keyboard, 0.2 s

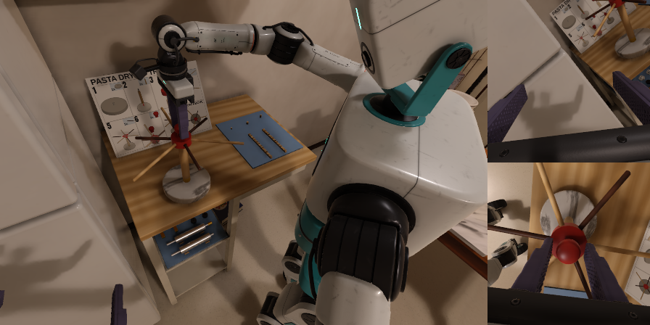R -147 454 561, 0 100 0, -55 0 84, 47. L -221 398 96, -38 33 87, 88 43 21, 128. Base. Camera 716, 6 72 69, 100 -9 0

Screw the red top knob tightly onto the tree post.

R> w1 q23
